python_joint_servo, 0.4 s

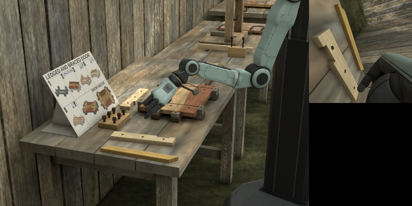R joints 31 14 96 10 -57 -64, 646 -328 93, 23 -60 -77, 95 31 4, 17, tips 20 31 148, 20 81 150, 8 53 89, -13 48 80. Torso joints 670. Base. Camera 2073 911 870, -71 -60 -36, -64 77 -1
arm.servo_j([0.545, 0.244, 1.669, 0.170, -0.988, -1.112])
arm.gripper.move(0.017)
arm.move_thumb(0.020, 0.031, 0.148)
arm.move_index(0.020, 0.081, 0.150)
arm.move_middle(0.008, 0.053, 0.089)
arm.move_ring(-0.013, 0.048, 0.080)
torso.move(0.670)
base.move(0.000, 0.000, 0.000)

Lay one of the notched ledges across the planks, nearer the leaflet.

arm.servo_j([0.475, 0.343, 1.511, 0.160, -0.949, -1.127])
arm.gripper.move(0.038)
arm.move_thumb(0.020, 0.016, 0.148)
arm.move_index(0.020, 0.096, 0.150)
base.move(0.000, 0.000, 0.001)
